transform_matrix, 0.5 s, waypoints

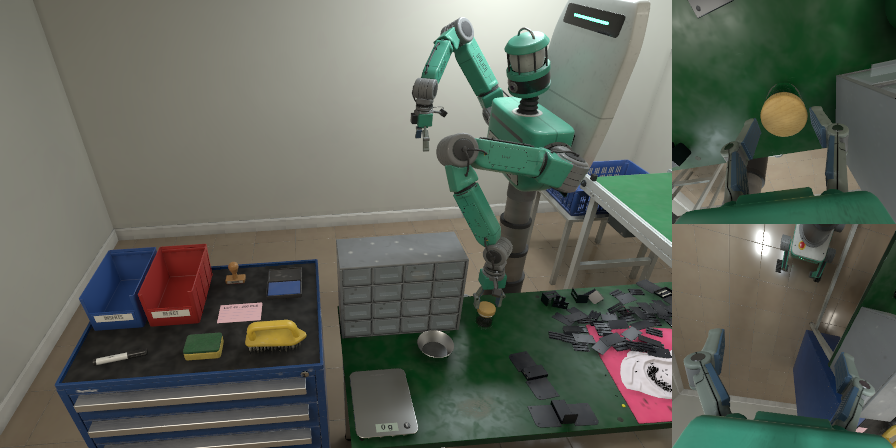R 385 -111 455, 0 0 -100, 0 100 0, 116. L 258 414 91, 0 0 -100, 100 2 0, 62. Base. Camera 804 1527 1145, -4 -85 -53, -100 7 -4
right matrix: -1.000 -0.001 -0.002 0.385 -0.001 1.000 -0.001 -0.111 0.002 -0.001 -1.000 0.455; gripper: 0.116
left matrix: -0.018 1.000 0.004 0.258 1.000 0.018 0.001 0.414 0.001 0.004 -1.000 0.091; gripper: 0.062
base: 0.000 0.000 0.000

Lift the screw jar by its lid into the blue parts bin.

right matrix: -1.000 -0.001 -0.001 0.385 -0.001 1.000 -0.001 -0.111 0.001 -0.001 -1.000 0.455
left matrix: -0.019 1.000 0.007 0.258 1.000 0.019 0.003 0.414 0.003 0.007 -1.000 0.090; gripper: 0.076
